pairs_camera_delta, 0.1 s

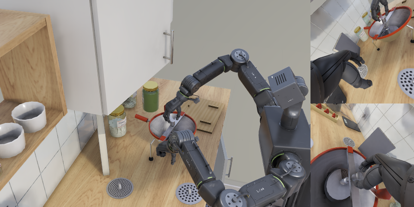R 88 79 1731, 0 82 58, -92 22 -32, 33, tips 13 16 105, 20 61 105, 5 62 105, -9 34 55, -18 34 49. L 51 229 1459, 0 82 58, 62 45 -64, 50, tips 13 -8 105, 20 -70 105, 5 -71 105, -9 -34 56, -18 -33 50. Base. Camera 1268, 0 -82 -58

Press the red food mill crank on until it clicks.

R: position x=+0 y=-2 z=-2 thumb thumb_x=+0 thumb_y=-1 thumb_z=+0 index index_x=+0 index_y=+0 index_z=+0 middle middle_x=+0 middle_y=+0 middle_z=+0 ring ring_x=+0 ring_y=+0 ring_z=+0 little little_x=+0 little_y=+0 little_z=+0 | L: position x=+0 y=+0 z=+0 grip=-1 thumb thumb_x=+0 thumb_y=+0 thumb_z=+0 index index_x=+0 index_y=+0 index_z=+0 middle middle_x=+0 middle_y=+0 middle_z=+0 ring ring_x=+0 ring_y=+0 ring_z=+0 little little_x=+0 little_y=+0 little_z=+0 | base forward=+0 left=+0 turn_left=+0.0
